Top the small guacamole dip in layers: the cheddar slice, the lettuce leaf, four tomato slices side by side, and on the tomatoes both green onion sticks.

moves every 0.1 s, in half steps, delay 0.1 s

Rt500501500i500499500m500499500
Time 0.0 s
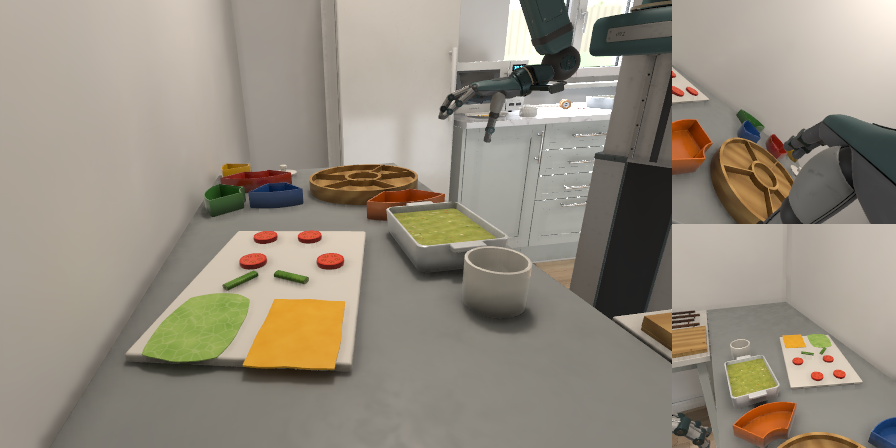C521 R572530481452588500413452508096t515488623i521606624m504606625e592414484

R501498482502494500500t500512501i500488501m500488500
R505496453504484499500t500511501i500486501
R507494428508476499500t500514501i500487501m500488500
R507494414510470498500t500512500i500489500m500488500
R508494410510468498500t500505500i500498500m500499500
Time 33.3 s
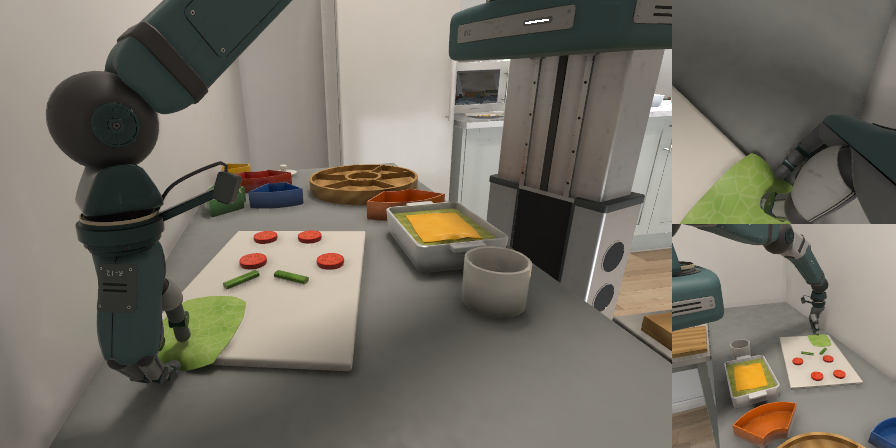C521 R453566333499583555490555417009t515529624i515563625m506543574e511460376

hold
R501502504
Ri500501500
hold
hold
R499498492
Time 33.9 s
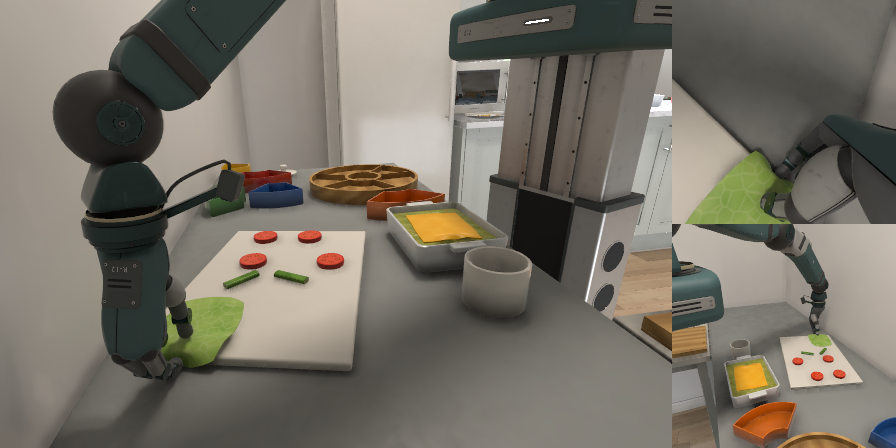C521 R453565334499583555490555417010t515529624i515564625m506544574e510457376

R497490482500498500500
R498478484498496502500
R499468494497496505500
R503472518495498507500
R506486538495500507500
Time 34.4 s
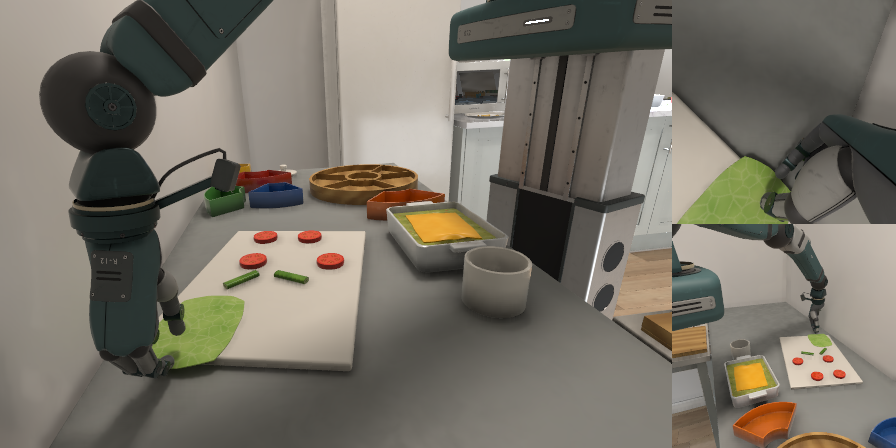C521 R453561331496584554491554416010t515529624i515565625m506544574e511454375

R506500538495500507500
R504508528497500505500
R504514514498500502500
R501514504
R501510504
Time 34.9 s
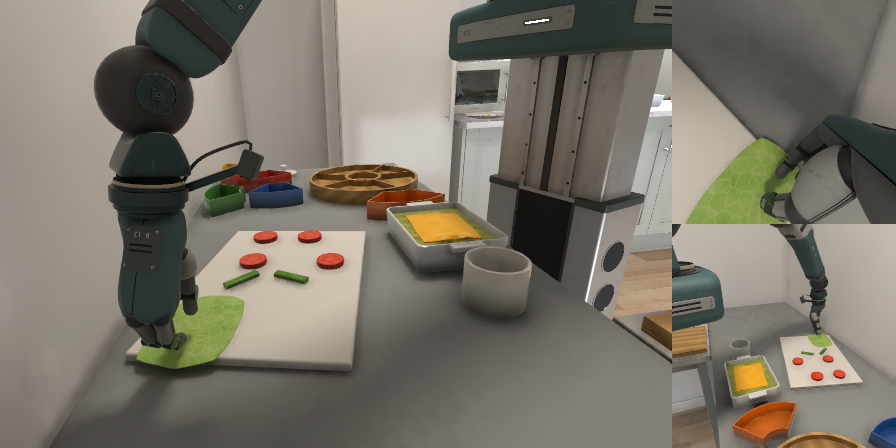C521 R454561338492586551488550414010t515529624i515565625m506544574e509442377

R501504504
R501502508500502500500
R502502512
hold
hold
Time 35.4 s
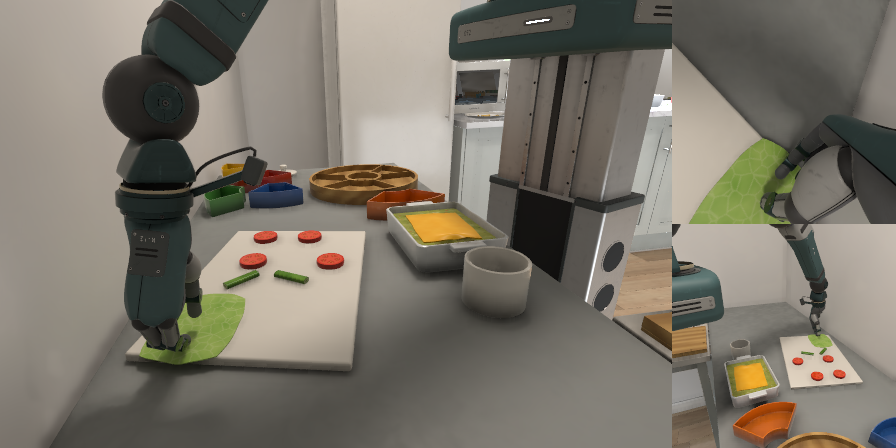C521 R454563340492586551488550414010t515529624i515564625m506544574e509442378

hold
R498500500
R497498496i499501501
R498490486500498500500
R498482474500496500500
R496488462500496500500
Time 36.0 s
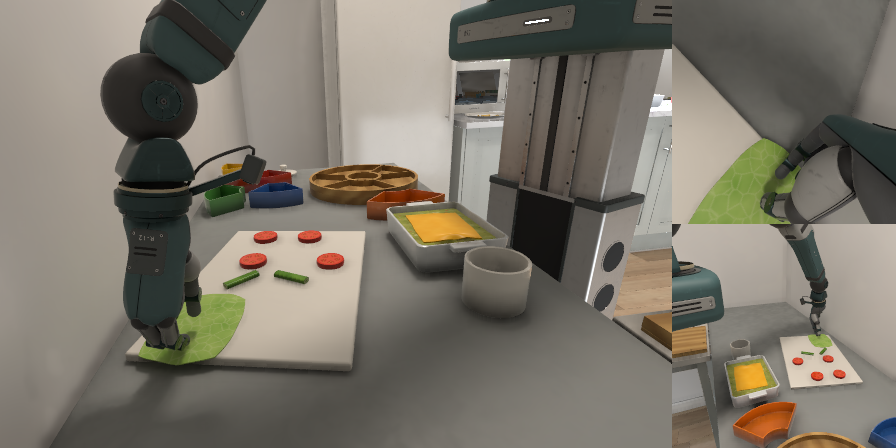C521 R454562339492586551488550414010t515529624i515565626m506543574e509442377

R496502458500496500500i500499499
R495516470500496500500
R498526486
R499524496
R500518502
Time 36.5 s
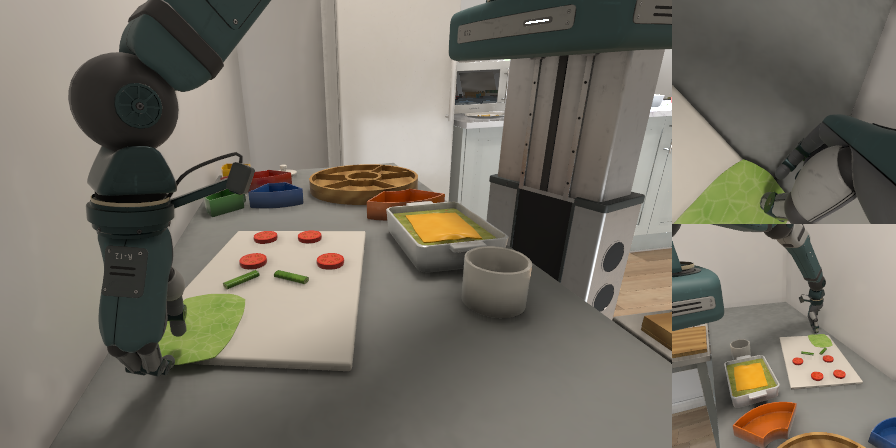C521 R453563331490585551491550414010t515529624i515564625m506543574e511450375

R501508508
R502502512
R502500516500502500500
R502500516
R500500510500502500500
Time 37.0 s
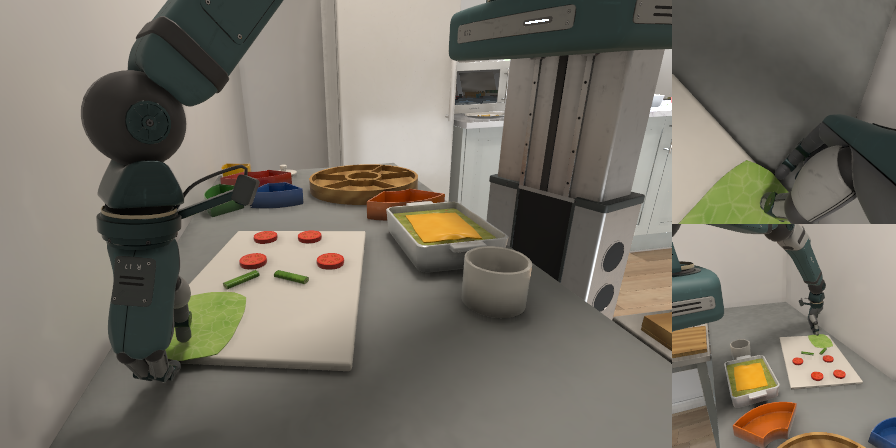C521 R453566333490585551491550414009t515529624i515564625m506544574e510450375

hold
hold
hold
Rt500504500i501496500
hold
R498502500
